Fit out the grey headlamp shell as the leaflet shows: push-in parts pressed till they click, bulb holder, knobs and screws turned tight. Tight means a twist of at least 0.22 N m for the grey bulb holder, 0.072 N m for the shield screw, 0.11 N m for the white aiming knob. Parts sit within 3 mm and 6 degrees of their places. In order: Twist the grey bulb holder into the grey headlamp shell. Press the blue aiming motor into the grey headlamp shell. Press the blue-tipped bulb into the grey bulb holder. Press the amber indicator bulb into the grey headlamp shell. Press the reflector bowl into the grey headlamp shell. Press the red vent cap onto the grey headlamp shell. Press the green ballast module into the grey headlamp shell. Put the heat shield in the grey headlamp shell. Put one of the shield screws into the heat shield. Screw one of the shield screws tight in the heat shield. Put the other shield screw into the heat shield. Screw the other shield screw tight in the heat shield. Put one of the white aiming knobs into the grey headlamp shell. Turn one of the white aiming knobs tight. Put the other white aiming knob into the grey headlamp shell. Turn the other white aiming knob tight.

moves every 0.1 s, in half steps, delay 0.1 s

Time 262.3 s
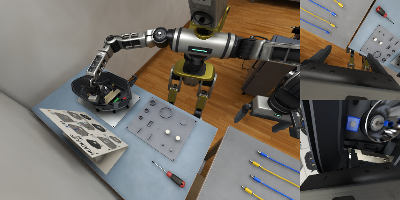C555 R412692376500600500517500599008e438627442 L587624300500600500405500533110e647586338

R500500496500384500500
R501500497500382500500
R503500497499382498500
R504500499499382498500
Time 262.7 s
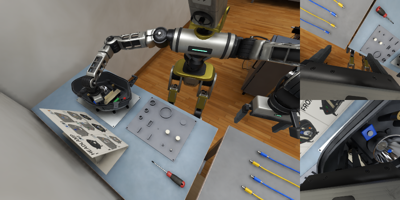C555 R412692375500600500435500576013e438627441 L587624300500600500405500533110e647586338

R504500499500382500500
R504500499500382500500e499490503
R504500500500382500500
R503500501499398498487
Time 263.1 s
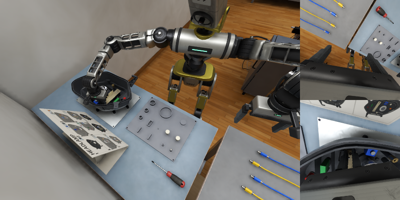C555 R413692374500600500400500496013e438626441 L587624300500600500405500533110e647587338

R500500500500482500500
R496500500500572500500
R496500500500610500500
R496500501501618502500
